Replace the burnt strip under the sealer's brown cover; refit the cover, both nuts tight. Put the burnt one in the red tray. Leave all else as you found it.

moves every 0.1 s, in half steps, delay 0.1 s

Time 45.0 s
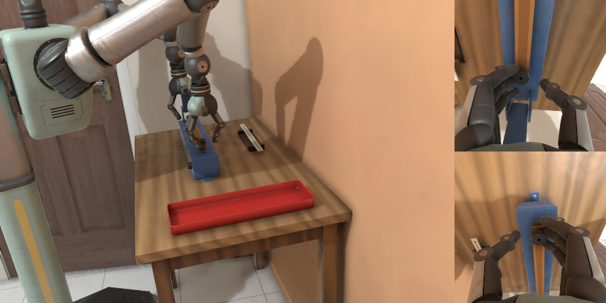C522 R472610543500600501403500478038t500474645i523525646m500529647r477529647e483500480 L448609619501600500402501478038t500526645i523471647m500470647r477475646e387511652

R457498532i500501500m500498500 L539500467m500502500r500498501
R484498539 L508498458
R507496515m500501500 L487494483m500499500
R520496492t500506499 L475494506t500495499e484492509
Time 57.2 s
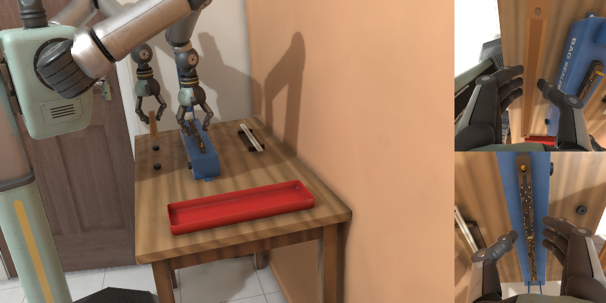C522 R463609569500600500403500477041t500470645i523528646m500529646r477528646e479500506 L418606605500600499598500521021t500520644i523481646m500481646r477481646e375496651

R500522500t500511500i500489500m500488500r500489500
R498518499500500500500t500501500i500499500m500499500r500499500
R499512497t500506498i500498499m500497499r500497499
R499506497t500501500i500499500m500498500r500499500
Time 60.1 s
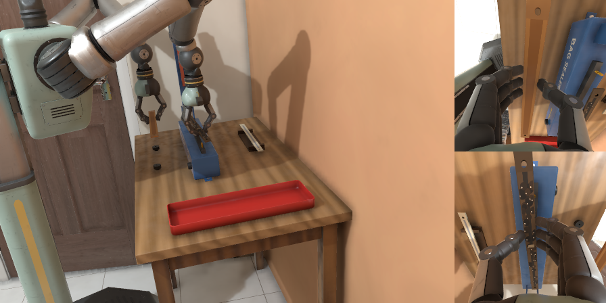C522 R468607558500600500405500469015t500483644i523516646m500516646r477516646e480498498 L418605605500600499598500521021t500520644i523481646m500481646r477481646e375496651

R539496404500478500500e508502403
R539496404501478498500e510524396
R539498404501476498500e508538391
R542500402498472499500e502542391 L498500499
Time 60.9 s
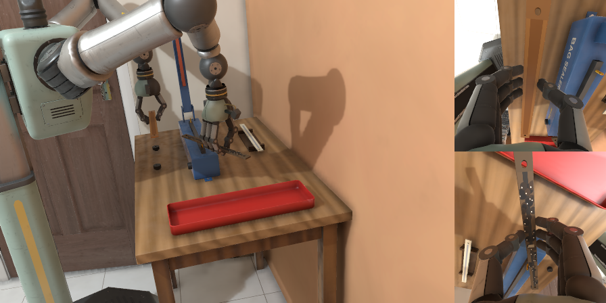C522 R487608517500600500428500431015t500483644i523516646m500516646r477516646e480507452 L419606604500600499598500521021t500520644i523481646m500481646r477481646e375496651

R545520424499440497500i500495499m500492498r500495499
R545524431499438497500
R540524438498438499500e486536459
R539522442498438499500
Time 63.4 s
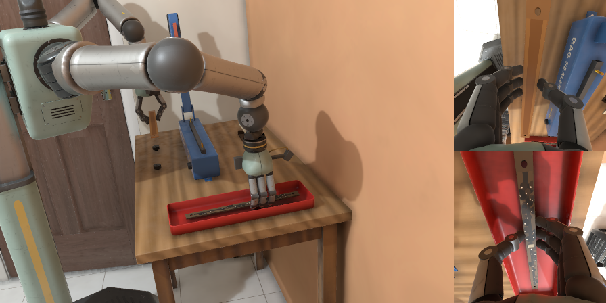C522 R508634484500600500522500402016t500482644i523517646m500516647r477516646e473531428 L419606604500600500598500521021t500520644i523481646m500481646r477481646e375496651

R497496501t500499500i500502500m500501500r500502500
R498494499m500502500r500502500
R496486499t500495500i500505500m500505500r500505500
R496478501t500491501i500508500m500510500r500509500
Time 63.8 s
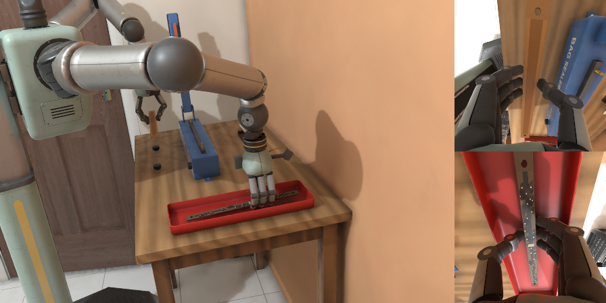C522 R508634484500600500522500403019t500481644i523518646m500518647r477518647e473531428 L419606604500600500598500521021t500520644i523481646m500481646r477481646e375496651

R497470501t500490501i500510500m500510500r500510500
R499462502
R502446511500508500500t500495500
R507438523500520500500t500497500
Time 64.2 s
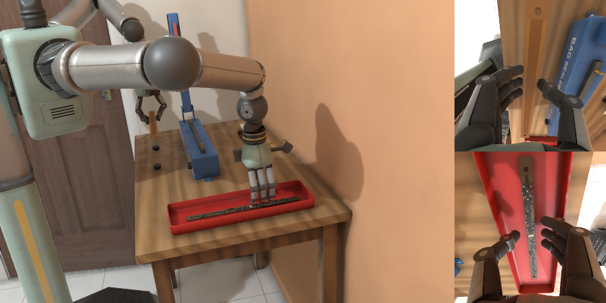C522 R508627485500600500522500402037t500472645i523527646m500527647r477527647e471530427 L419606604500600500598500521021t500520644i523481646m500481646r477481646e375496651

R518452553500540500500
R530472578500560500500
R537488591499570502500e552474594
R536494591500570500500
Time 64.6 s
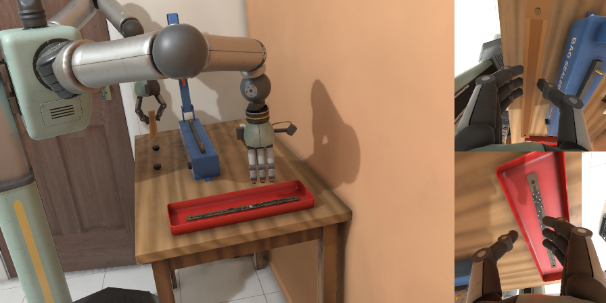C522 R512618495500600500493500400041t500470645i523529646m500529647r477529647e477525435 L418605604500600500598500521021t500520644i523481646m500481646r477481646e375496651

R533496594500570500500
R528498596500568500500
R521500600500564500500e528486603
R515502604501558498500e521488605
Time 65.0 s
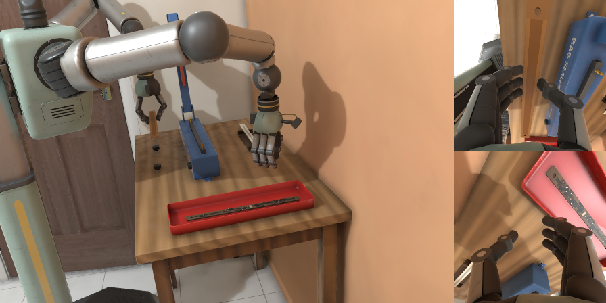C522 R521617515499600500444499417041t500470645i523529646m500529647r477529647e486523456 L419606604500600500598500521021t500520644i523481646m500481646r477481646e375496651

R507502604501550498500e516502601
R497506602500542500500e511514597
R486508601502534501500e505516595
R479510603502526501500
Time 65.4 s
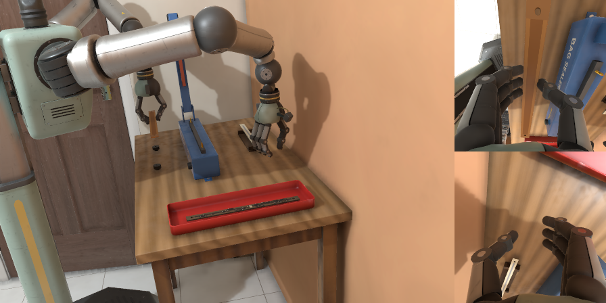C522 R523618538500600499417500444041t500470645i523529646m500529647r477529647e489522478 L419606605500600500598500521021t500520644i523481646m500481646r477481646e375496651

R476510600501520498500
R472512600501520498500
R473512598500518500500e479504598 Lt500490497r500507498
R473512598500516500500e470502606
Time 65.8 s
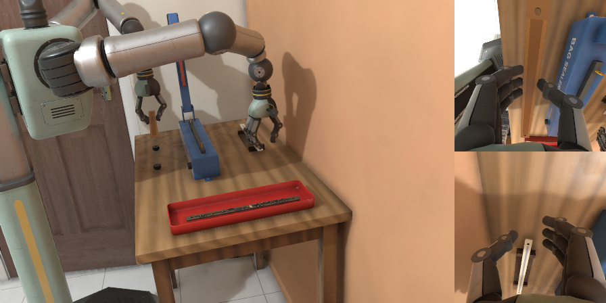C522 R519621561500600500408500460041t500470645i523529646m500529647r477529647e488526498 L419606605500600500598500521021t500520644i523481646m500481646r477481646e375496651

R473510598500518500500
R473512597500518500500
R476512587500516500500
R479510573501514498500
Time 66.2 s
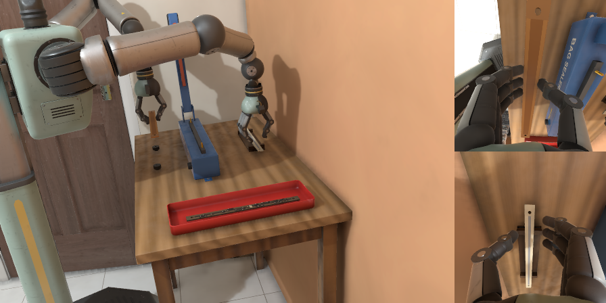C522 R513624583500600499404499473041t500470645i523529646m500529647r477529647e480529521 L418606605500600500598500521021t500521645i523482646m500482646r477482646e375496651

R483506556503510499500
R486504540502508501500
R494502519
R497500503
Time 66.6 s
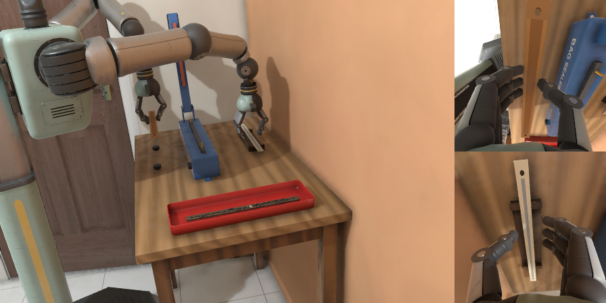C522 R511626596500600500402500480041t500470645i523529646m500529647r477529647e471534536 L418606605500600499598500521021t500521645i523482646m500482646r477482646e375496651

hold
hold
hold
hold
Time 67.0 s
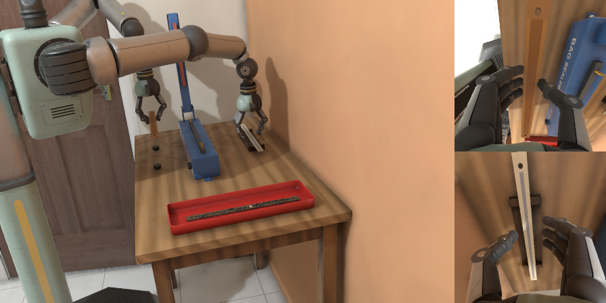C522 R510626598500600500402500482041t500470645i523529646m500529647r477529647e469535538 L418606605500600499598500521021t500521645i523482646m500482646r477482646e375496651

hold
R498498495
R497498490
hold
R498498493
hold
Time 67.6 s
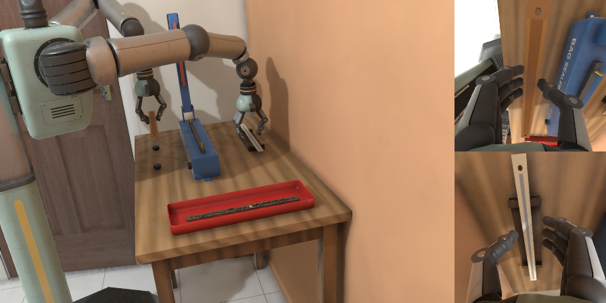C522 R510626597500600500402500482041t500470645i523529646m500529647r477529647e470534537 L418606605500600499598500521021t500521645i523482646m500482646r477482646e375496651

hold
R502508494t500502500i500498500m500497499r500498500
R506518494501498498500t500505500i500495500m500493499r500494500
R504522495t500509500i500491500m500490500r500491500
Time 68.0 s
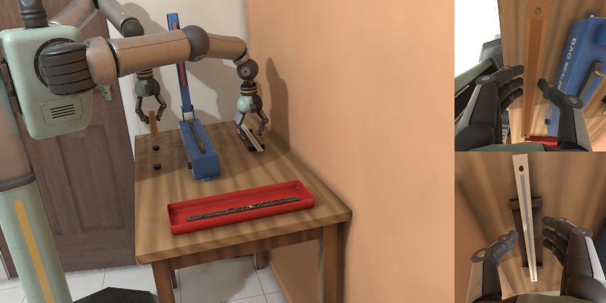C522 R511627597500600500402500481040t500470645i523528646m500528647r477528647e470535537 L418606605500600499598500521021t500521645i523482646m500482646r477482646e375496651

R501520496t500511500i500489500m500489500r500489500
R499516496t500503500i500499500m500501500r500499500
R498512495500500500500t500505499i500498499m500498499r500497499
R497506497t500501500i500499500m500498500r500498500
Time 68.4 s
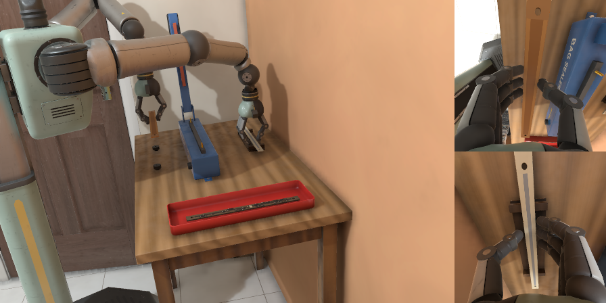C522 R512632597500600500402500481024t500478645i523520646m500520647r477520647e469538538 L418606605500600499598500521021t500521645i523482646m500482646r477482646e375496651

Rt500504500i500496500r500495500
Rt500504500m500496500
R498498495t500504500i500496500m500496500r500496500
Rt500501500i500499500m500499500r500499500
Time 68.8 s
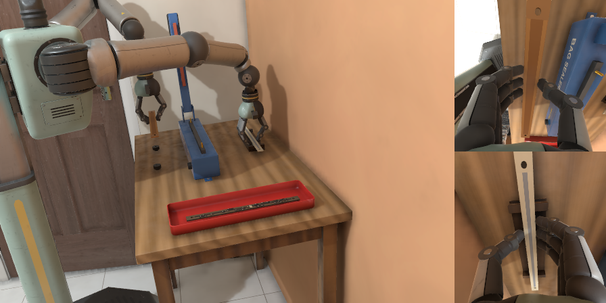C522 R512632597500600500402500480018t500481645i523518646m500517647r477517647e469539539 L418606605500600499598500521021t500521645i523482646m500482646r477482646e375496651

Rt500506498i500498499m500497499r500497499
Rt500511496i500496499m500495498r500495498
Rt500512495i500495498m500494498r500494498
Rt500512496i500494499m500493498r500493498
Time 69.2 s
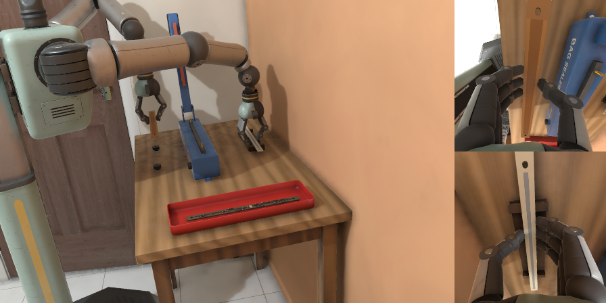C522 R512632597500600500402500480016t500483644i523517646m500516646r477516646e469539539 L418606605500600499598500521021t500521645i523482646m500482646r477482646e375496651

Rt500511496i500494498
R498494495
R496476494i500494498
R492456491
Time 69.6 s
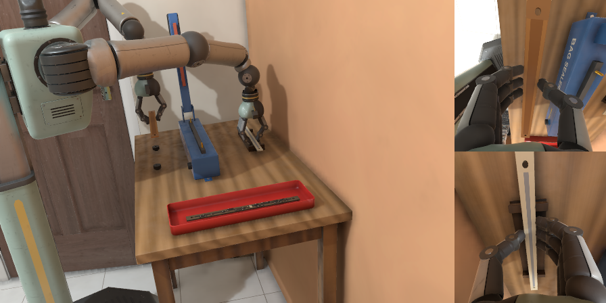C522 R512632597500600500402500480015t500483644i523516646m500516647r477516647e469539538 L418606605500600499598500521021t500521645i523482646m500482646r477482646e375496651

R481438476500498500500
R467428461e544432433
R451428445500496500500e545428418
R437438438500496500500e534430421
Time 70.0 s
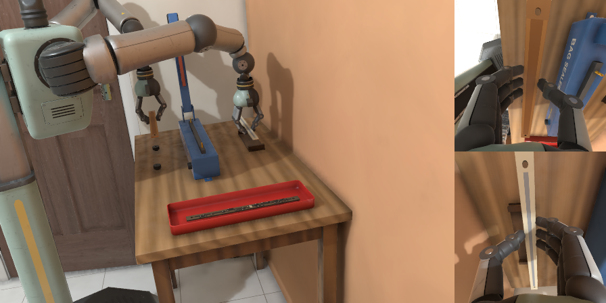C522 R507618592501600500402501479015t500483644i523516646m500516647r477516647e476528528 L418606605500600499598500521021t500521645i523482646m500482646r477482646e375496651

R424450438e522432425
R412464442499498502500e513446439
R405482450e509470455 L498498499501498498500
R402492454e508484465
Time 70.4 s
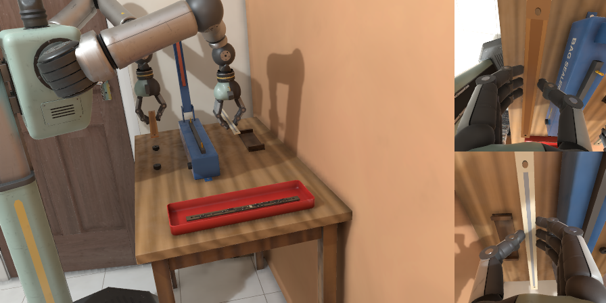C522 R490609579501600500403501478015t500483644i523516646m500516647r477516647e482513511 L418606605500600499598500521021t500521645i523482646m500482646r477482646e375496651

R412498461
R428500469
R445500477
R461500484
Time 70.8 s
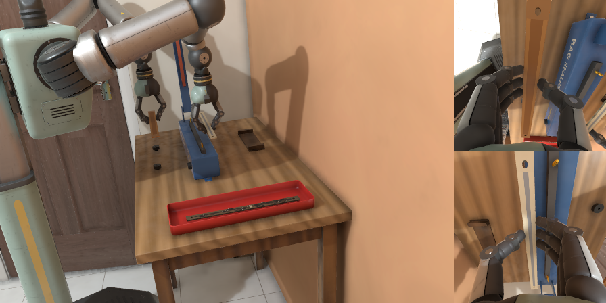C522 R473609572501600500403501478015t500483644i523516646m500516647r477516647e484511504 L418606605500600500598500522021t500521645i523482646m500482646r477482646e375496651

R478498490
hold
hold
hold
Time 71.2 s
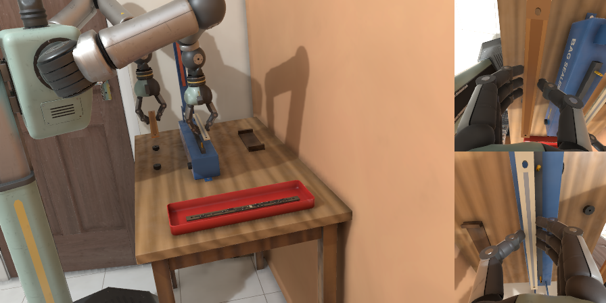C522 R468609570500600500403500478015t500483644i523516646m500516647r477516647e484511503 L418606605500600500598500522021t500521645i523482646m500482646r477482646e375496651

hold
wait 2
R499500502
hold
hold
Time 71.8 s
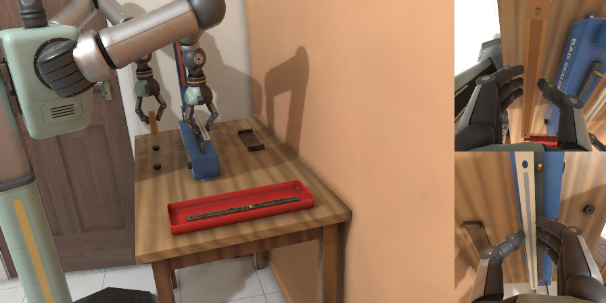C522 R468609571500600500403500478015t500483644i523516646m500516647r477516647e484511504 L418606605500600500598500522021t500521645i523482646m500482646r477482646e375496651

hold
R487500495501498498500
R477500494501496498500
R475500493
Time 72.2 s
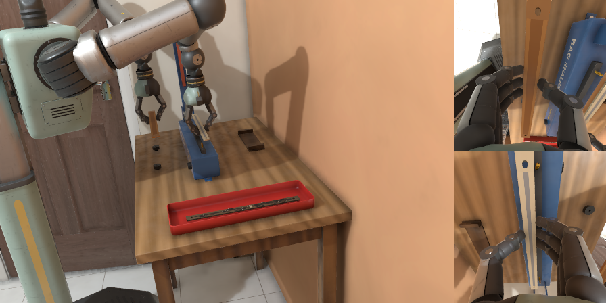C522 R467609570501600500403501476015t500483644i523516646m500516647r477516647e484511504 L418606605500600500598500522021t500521645i523482646m500482646r477482646e375496651

R483500494
R491504497
R496508499
R498512499
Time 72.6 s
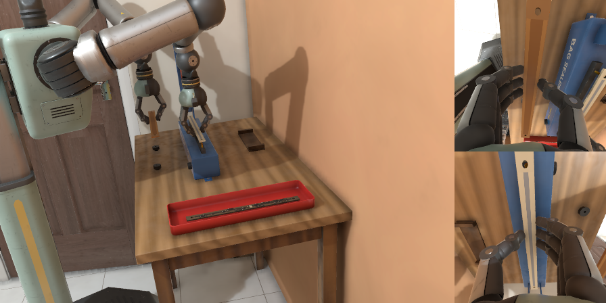C522 R464610570501600500403501476015t500483644i523516646m500516647r477516647e484512505 L418606605500600500598500522021t500521645i523482646m500482646r477482646e375496651

R499514497
R499514497
R499514497
R500514500
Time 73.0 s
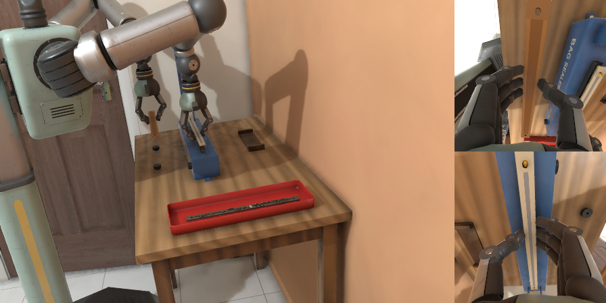C522 R464614570501600500403501476015t500483644i523516646m500516647r477516647e484514505 L418606605500600500598500522021t500521645i523482646m500482646r477482646e375496651

R498512499
R498506499
hold
hold
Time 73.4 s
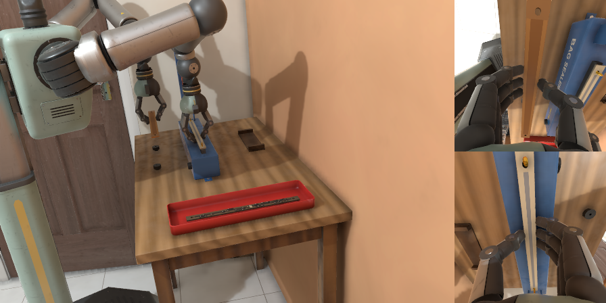C522 R464616570501600500403501476015t500483644i523516646m500516647r477516647e484515506 L418606605500600500598500522021t500521645i523482646m500482646r477482646e375496651

Rt500506498i500497499m500496499r500496499
R499498497t500501500i500499500m500499500r500499500
Rt500499500i500501500m500501500r500501500
Ri500501500r500501500
R498498499t500499500i500501500m500501500r500501500
R498496499i500502500m500502500r500502500
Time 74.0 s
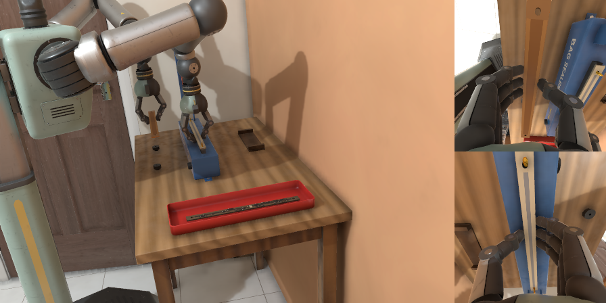C522 R464615570501600500403501476018t500481645i523518646m500517647r477517647e484515506 L418606605500600500598500522021t500521645i523482646m500482646r477482646e375496651

R499488497t500495500i500505500m500505500r500505500
R499478497t500490500i500508500m500509500r500509500
R499470497t500488500i500511500m500511500r500511500e495478496
R501464496t500489500i500511500m500511500r500511500e491468495 L501498496
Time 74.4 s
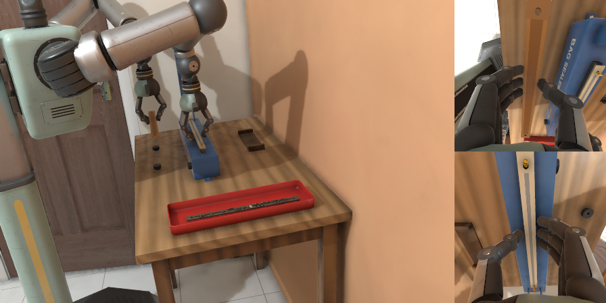C522 R464613570501600500403500476026t500478645i523522646m500521647r477521647e484514505 L418606605500600500598500522021t500521645i523482646m500482646r477482646e375496651

R501450490i500507500e487454487 L515498486
R505438479e486444472 L532500473
R513446450e496458444 L553502457
R523466421e506480420 L567504447
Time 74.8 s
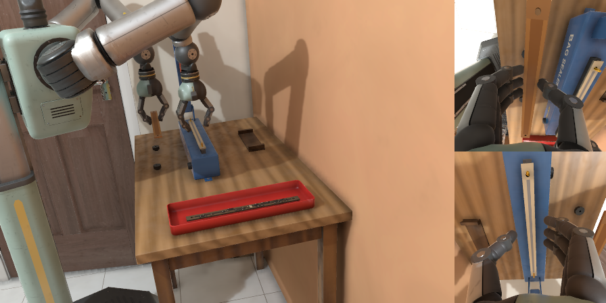C522 R464603568501600500403501476046t500468645i523531647m500532647r477531647e482504501 L422606602500600500598500522021t500521645i523482646m500482646r477482646e379496649

R527482414t500499500 L580504447
R524492417 L587504456
R518496434 L579504474
R512496453 L566504493
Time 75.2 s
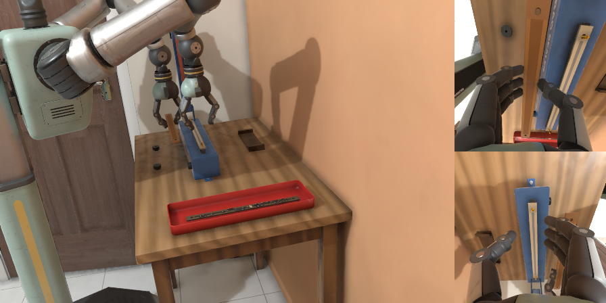C522 R469598551500600501403500476048t500467645i523532647m500532647r477532647e483501483 L439607592500600500598500522021t500521645i523482646m500482646r477482646e395498639

R504496476 L547504504
L532502507
L513500505
hold
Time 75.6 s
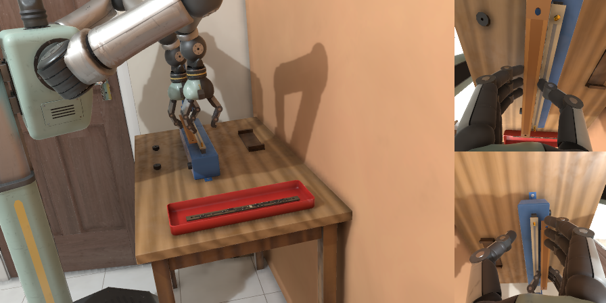C522 R471598544500600500403500476048t500467645i523532647m500532647r477532647e483502476 L451608591500600500598500522021t500521645i523482646m500482646r477482646e401500634

L498498499
L498498499
hold
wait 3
R497498501
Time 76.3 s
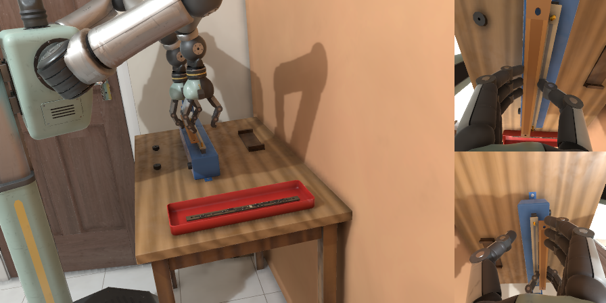C522 R471598544500600500403500476048t500467645i523532647m500532647r477532647e483502476 L452608592500600500598500522021t500521645i523482646m500482646r477482646e401500634

hold
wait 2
L512500502
L524500504e514500484
L523500506
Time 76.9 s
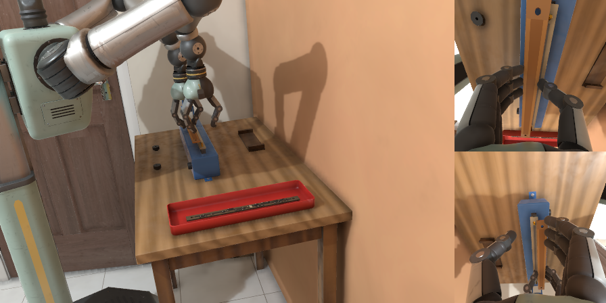C522 R471598544500600500403500476048t500467645i523532647m500532647r477532647e483502476 L454608592500600500598500522021t500521645i523482646m500482646r477482646e402500633

L518500504
L508504503
L500508500
L498510499
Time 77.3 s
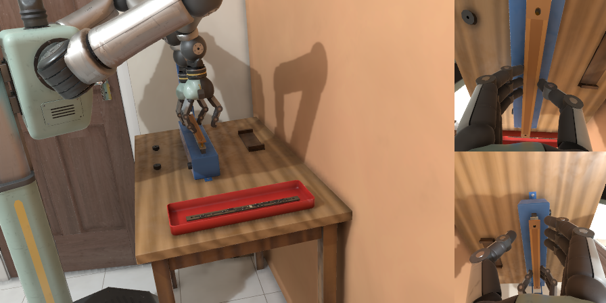C522 R471598544500600500403500476048t500467645i523532647m500532647r477532647e483502476 L457609593500600500598500522021t500521645i523482646m500482646r477482646e404500631

L497510501
L497510501
L498510499
L498510499
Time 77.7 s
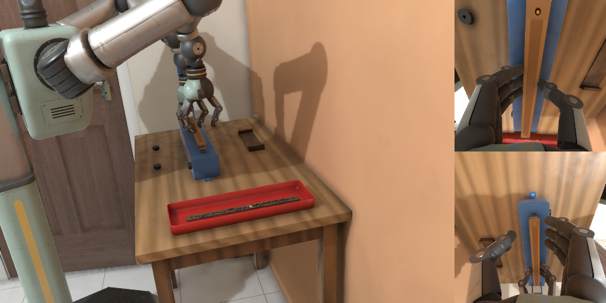C522 R471598544500600500403500476048t500467645i523532647m500532647r477532647e483502476 L457612593500600500598500522021t500521645i523482646m500482646r477482646e405502631

L498510499
hold
hold
hold
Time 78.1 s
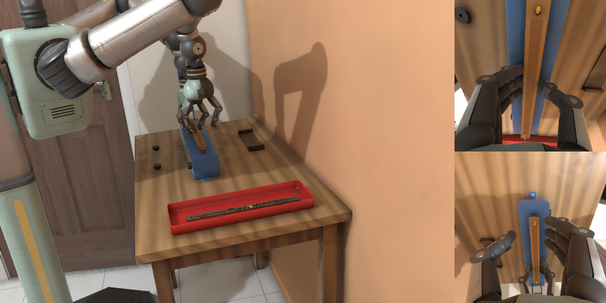C522 R471598544500600500403500476048t500467645i523532647m500532647r477532647e483502476 L457614593500600500598500522021t500521645i523482646m500482646r477482646e405504631

Lt500494498i500503499m500504499r500503499
Lt500499500i500501500m500501500r500501500
L496496501t500501500i500499500m500499500r500499500
Li500499500m500499500r500499500
L498496499t500501500i500499500m500498500r500499500
R495498502 L498496499i500498500r500498500
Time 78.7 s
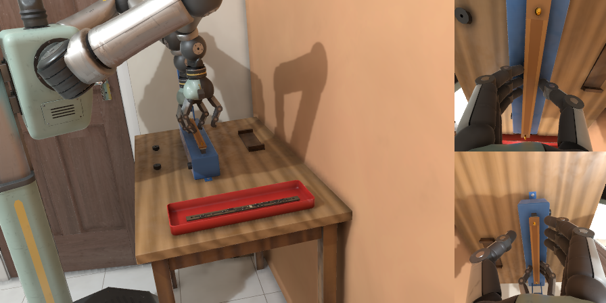C522 R471598544500600500403500476048t500467645i523532647m500532647r477532647e483502476 L457613593500600500598500522024t500523645i523480646m500480647r477480646e405503631

R478500507 L498488499t500505500i500495500m500495500r500495500
R459502515 L498480499t500509500i500491500m500492500r500491500
R443504525 L496472501t500510500i500489500m500489500r500490500
R431506529e496492556 L491466501i500492500r500492500
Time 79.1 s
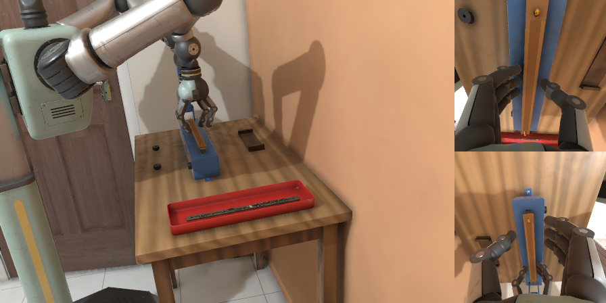C522 R466598547500600500403500476048t500467645i523532647m500532647r477532647e483502479 L457610593500600500598500522035t500528645i523475647m500475647r477474646e405502631

R426506530 L472466501500492500500
R424506529 L450470504500480500500
R422510530 L431482516500454500500
R424512531 L421496532500430500500e448504552
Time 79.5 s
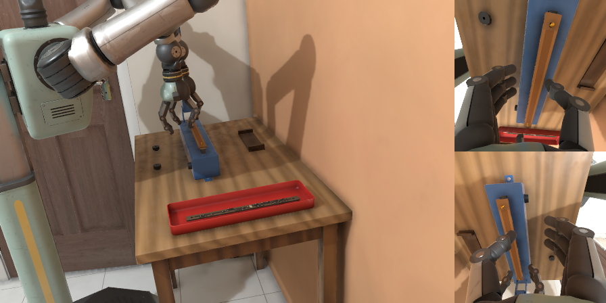C522 R450600553501600500403501476048t500467645i523532647m500532647r477532647e482500492 L450604593501600500594499533047t500533645i523469647m500468647r477468646e400498634

R429520528 L419504540499418502500e443510555
R432532525 L421506540499416502500e441514554
R440546520 L424514537499416502500e445520549
R451556515 L427524534499416502500e448526546
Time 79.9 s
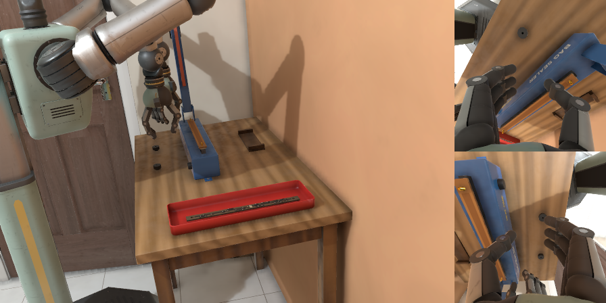C522 R435606560501600500403501476048t500467645i523532647m500532647r477532647e479503508 L433605602501600500559500581047t500533645i523468647m500468647r477468646e387500646

R463564509 L433544530502414501500e460540541
R475564504 L442560522502418501500e476548532
R485556499 L458564511499434502500e490548524
R491548495 L473564504500450500500e503548516
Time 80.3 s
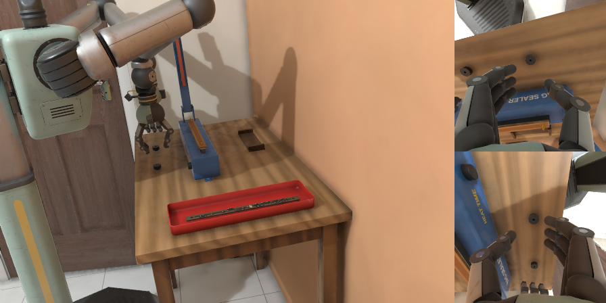C522 R428620562501600499403501476048t500467645i523532647m500532647r477532647e477512520 L419616608500600500501500600047t500533645i523468647m500468647r477468646e378507655

R495538496 L486554497500466500500e509540510
R497526497 L493538496500478500500
R497514497 L497520497
L499506497500498500500
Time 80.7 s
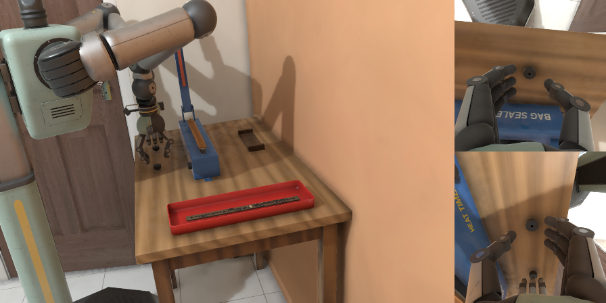C522 R428628561501600500403501476048t500467645i523532647m500532647r477532647e477518524 L416627608500600500478500597047t500533645i523468647m500468647r477468646e379516658

R499498497
hold
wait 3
R501498496
hold
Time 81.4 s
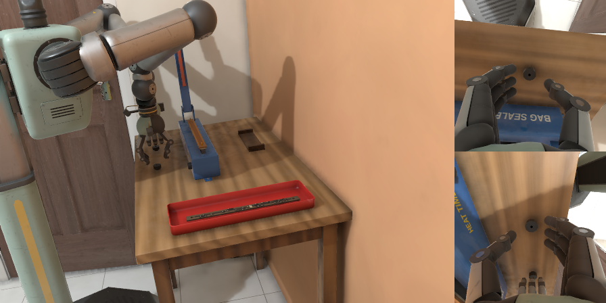C522 R427628561501600500403501476048t500467645i523532647m500532647r477532647e477519524 L417627608500600500477500597047t500533645i523468647m500468647r477468646e379517658

hold
hold
R497512497499500502500t500504500i500497500m500496500r500496500 L499510496t500496500i500504500m500504500r500503500
R495524496t500507500i500493500m500492500r500492500 L499522496t500492500i500507500m500507500r500507500
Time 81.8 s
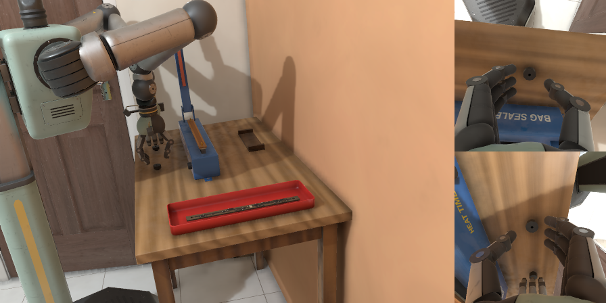C522 R428628561501600500403501476048t500467645i523532647m500532647r477532647e477519524 L417627608500600500478500597047t500533645i523468647m500468647r477468646e379517658

R496526499t500510500i500490500m500489500r500489500 L499526496t500489500i500510500m500510500r500510500
R498522499t500512500i500488500m500488500r500488500 L499522497t500488500i500511500m500512500r500512500
R497518497t500502500i500499500m500499500r500498500 L497518497t500498499i500501500m500501500r500501500
R497514497t500506499i500497500m500497499r500497499 L499514497t500494498i500503499m500503499r500502499
